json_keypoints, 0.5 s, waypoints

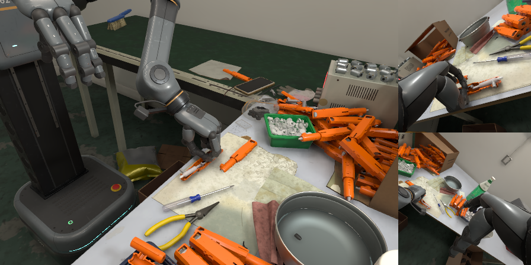R 559 -175 1036, 0 0 -100, 100 0 0, 96, tips 17 -13 122, 29 106 123, 6 107 125, -18 107 121. L 685 35 764, 16 1 -99, -96 -25 -16, 0, tips 17 -39 107, 24 -50 109, 6 -44 67, -13 -41 60. Camera 956 -388 1192, -46 67 -57, 82 58 2
{"right": {"points": [559.0, -174.8, 1156.4, 501.0, -174.8, 1036.4, 617.0, -174.7, 1036.4], "thumb": [16.8, -12.7, 121.9], "index": [29.1, 105.9, 123.5], "middle": [5.6, 107.0, 124.6], "ring": [-18.0, 106.8, 121.1]}, "left": {"points": [666.1, 33.8, 882.3, 675.6, 32.6, 762.3, 694.7, 37.6, 765.4], "thumb": [17.0, -39.4, 107.4], "index": [24.2, -49.9, 108.7], "middle": [5.6, -43.9, 67.2], "ring": [-13.4, -41.4, 59.6]}}

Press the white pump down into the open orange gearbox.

{"right": {"points": [559.0, -174.8, 1156.3, 501.0, -174.8, 1036.3, 617.0, -174.8, 1036.3]}, "left": {"points": [665.4, 35.9, 893.6, 674.9, 34.7, 773.6, 694.0, 39.7, 776.7], "thumb": [18.0, -41.5, 106.3], "index": [24.2, -48.0, 107.5], "middle": [5.6, -43.9, 68.2], "ring": [-13.4, -41.4, 60.6]}}
